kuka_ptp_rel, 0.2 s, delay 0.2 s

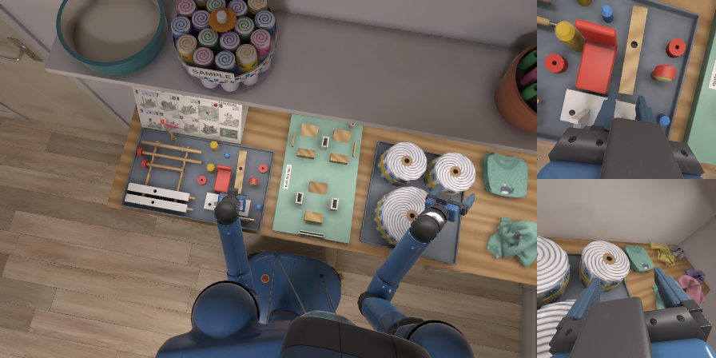R joints 16 0 129 -25 -68 -21, 525 -435 203, 67 -60 -42, -28 -74 61, 94. L joints 20 -11 132 6 -98 -15, 412 312 58, 40 3 -91, 6 -100 -1, 37. Torso joints 707. Base. Camera 217 151 1312, 22 4 -98, 18 -98 0

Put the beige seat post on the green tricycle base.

R: PTP_REL {A1 0.04, A2 -0.05, A3 0.07, A4 0.04, A5 0.01, A6 -0.03}
L: PTP_REL {A1 -0.45, A2 0.20, A3 -2.16, A4 -0.54, A5 1.96, A6 0.07}
